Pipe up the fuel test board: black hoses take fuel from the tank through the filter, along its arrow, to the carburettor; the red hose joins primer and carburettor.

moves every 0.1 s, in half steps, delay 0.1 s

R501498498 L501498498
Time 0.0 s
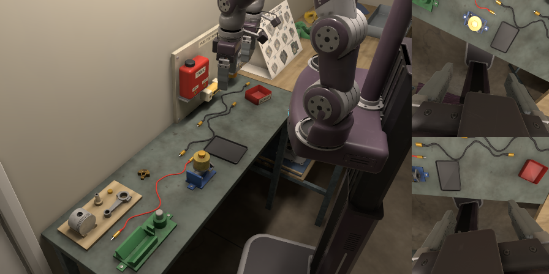C540 R540653548501600500530500595094e580543528 L517638482501600500530500595094e557541442

B499500496
B498499484
B496498468
B494496454
L506498501 B493496443
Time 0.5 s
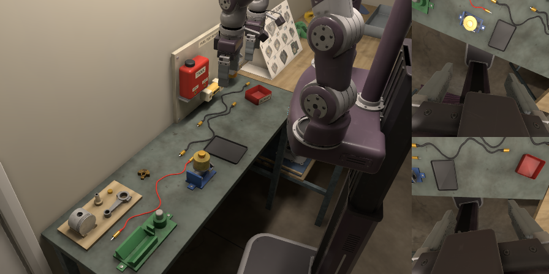C540 R546653552501600500536500593094e584543529 L519639487501600500536499593094e557541445

B492496435
B491495430
R502498496 B490495430
B491496434
B492496441
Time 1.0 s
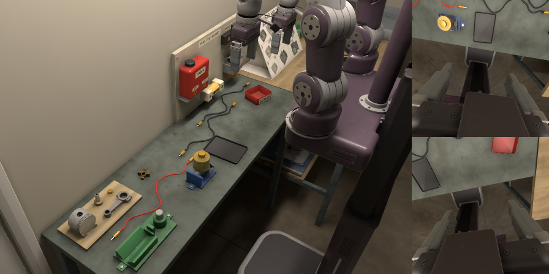C540 R575653565500600499558500581094e605543532 L533638509501600500558500581094e559541457

B494496452
B496497466
B498499481
hold
hold
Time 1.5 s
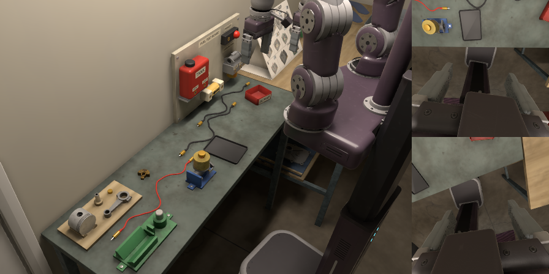C540 R592653568500600499569501573094e619543532 L542638518500600500569500573094e561541465

hold
hold
hold
hold
R501502498 L501502498
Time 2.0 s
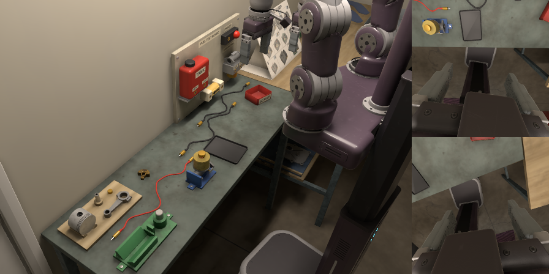C540 R591653568500600499569500573094e619543532 L541638518501600500568500573094e561541465

R501514498e500516500 L501514498e500516500
R501528498e501532498 L499530497e501532498
R502542496e500542500 L501542498e500542500
R501550498e495546507 L501550498e498544505
R501550498e496544505 L502550496e498544504
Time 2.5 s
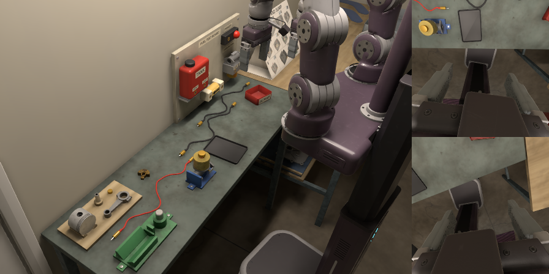C540 R591661568500600499569500573094e618549532 L541646518501600500568500573094e561547465

R501542498e499542502 L501542498e500542500
R499538497e501542498 L501538498e500540500
R501536498e501540498 L502538496e500540500
R502536496e501540498 L502538496e501540498
R502534496e502538496 L501534498e502540496
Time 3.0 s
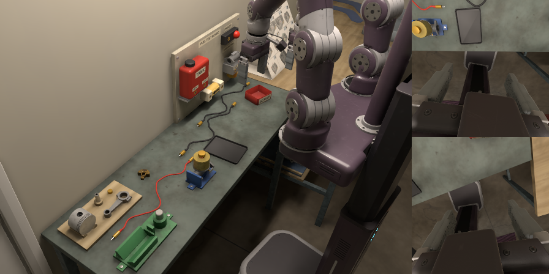C540 R591673568500600499569500573094e618560533 L542658518501600500568500573094e560558466

R501524498e506534492 L501522498e503536493
L501508498
hold
hold
hold
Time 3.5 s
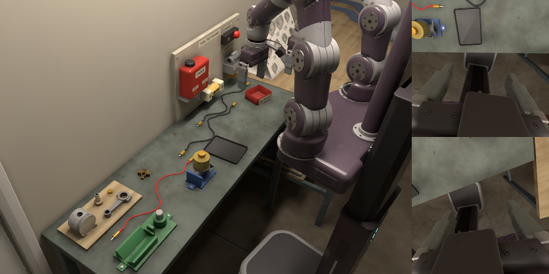C540 R591677568500600499569500573094e619567531 L542662518501600500568500573094e561565465

hold
R500500504502504501467 L497502501502496501469
R500500511502508501500 L493504506502492501500
R497502523503516503500 L486512511503484503500
R494504534505524504500 L479520517504474506500
R492508542507530505500 L474530524506468507500
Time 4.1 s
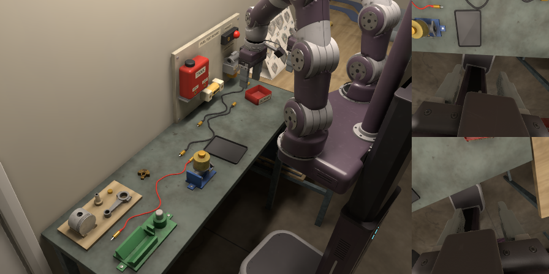C540 R591677571499600501573500568061e618567533 L540664520500600501563499577063e560566466

R488512547507534505500 L471540527505466509500
R485516548508536506500 L467550525505464509500
R482520547509536504500 L467554525505464509500
R479524548509536504500 L465558524504464511500
R478528551509534504500 L464564523504464511500
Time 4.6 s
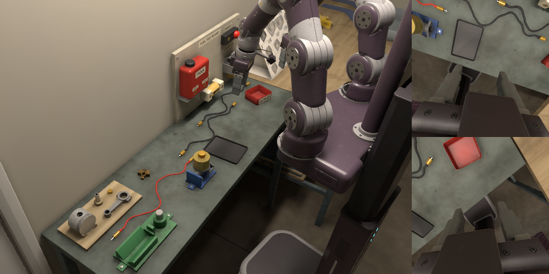C540 R587682584496600507591500542061e615571541 L532676527492600503535500594063e555571477

R474534554510534502500 L463568525504464511500
R471540555510536502500 L463570525503464512500
R468548558510536502500 L460574526501464512500
R466554562511534500500 L459578528501464512500
R462562566511532500500 L458580527501466512500
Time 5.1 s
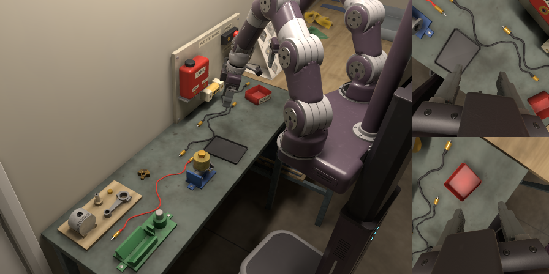C540 R580692599499599516600500509061e606581553 L521695534481598500501501600063e548585493

R461566568511532500500 L458578525500468509500
R461570568511528500500 L459574524500472509500
R460572566509524500500 L462570523500474509500
R459574563508522501500 L464566522499476508500
R461574564508520501500 L465560520499480506500
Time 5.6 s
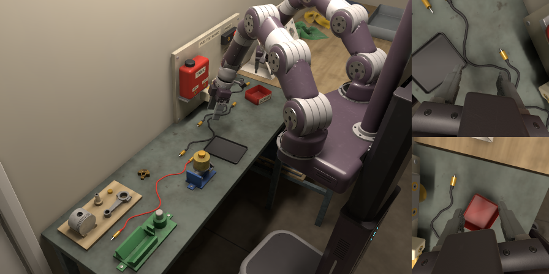C540 R568714620506597523598499479061e592609569 L509718543474596491470501595063e540610509

R466568557506514501500 L470550518500486504500
R470558548504510500500 L476540516500488504500
R477540532504508500500 L483528508500492504500
R486522518 L489516504501496503500
R495508507
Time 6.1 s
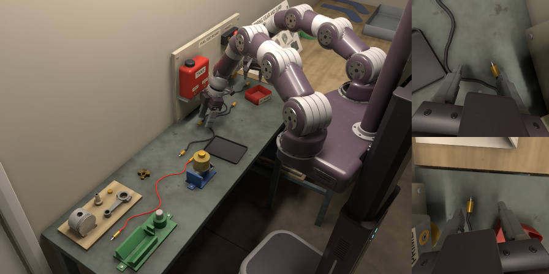C540 R561729632509596525594499467061e588628574 L503730547472595487459501591063e537622512

R500500500502500501500 L501500498
L501498498
hold
hold
hold
R501496494
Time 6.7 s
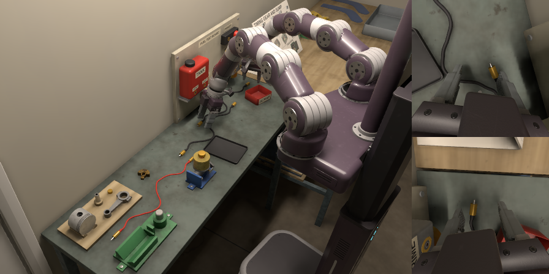C540 R560731633509596526594500467061e587631575 L502730548472595487458500591063e537623512

L500496496
hold
hold
hold
R494508493500502500500 L496508509500498500500
R490520489500506500500 L494518519
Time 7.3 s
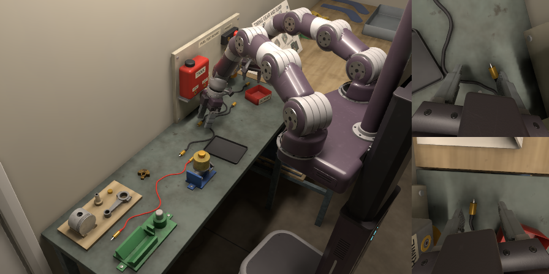C540 R560730633509596526594500467061e587630574 L502730547472595487458500591063e537623512

R491530490500506500500 L494530519500498500500
R494534493 L495534511
R498526495502502501500 L498526504
R500514496 L500514500502500501500
R500504496500500500500
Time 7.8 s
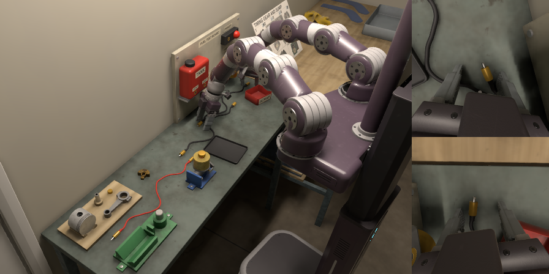C540 R558738632510596525593500463061e586638574 L500737552472595486457501590063e536633514

L501504498500500500503
hold
R501500498
hold
hold
R501500498500500500460 L500504496500500500460
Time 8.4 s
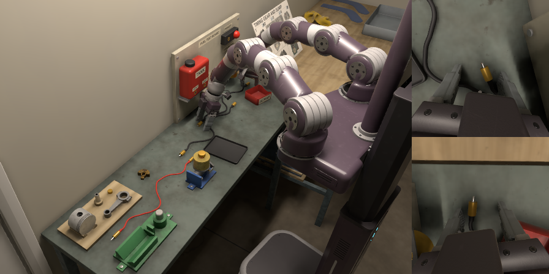C540 R558739631510596525593500463061e586639574 L500738552472595487457500590066e536633514

R501500498500500500460 L500504496500500500460
R501500498502500501460 L500504496500500500460
R500500500502500501475 L501504494500500500474
hold
R499500497
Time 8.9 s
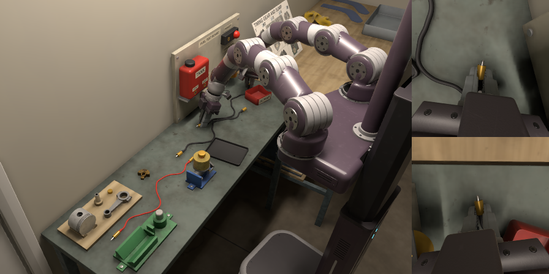C540 R558739632510596526593500463013e586639574 L500737552472595487457500590013e536633514

hold
hold
R501488498 L503492493
R501474498 L508476492
R502454496500496500500 L513454495500502500500
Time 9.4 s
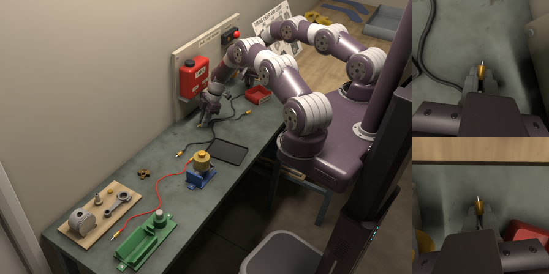C540 R558737632510596526593500463013e586638574 L501737551472595487457500590013e537633514

R503440493500492500500 L520442494500506500500
R506438492500484500500 L527442499500512500500
R506444492500476500500 L528450506500518500500
R504458491499470497500 L526464511500522500500
R503468493499466497500 L522474514498526499500
